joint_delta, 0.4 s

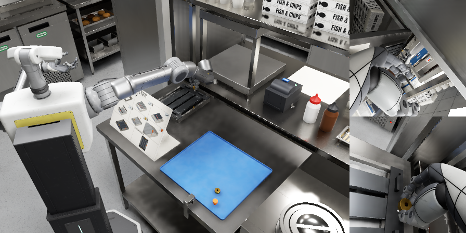R joints 54 79 -122 41 26 43 84, 563 -781 934, -1 0 -100, 99 15 -1, 19, tips 16 33 134, 26 69 135, 7 68 135, -11 46 60. L joints 47 17 -13 80 110 -69 119, 700 -57 1210, -7 -78 62, 2 63 78, 50, tips 13 -17 134, 26 -84 135, 7 -84 135, -11 -44 71. Torso joints 823. Base. Camera -1048 -313 2113, 75 -15 -65, -23 -97 -5

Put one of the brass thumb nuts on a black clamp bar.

R488488503484509505497485t499514496i498490497m500496499r500499500 Lt500500500i500499500m500499500r500500500 B500500500
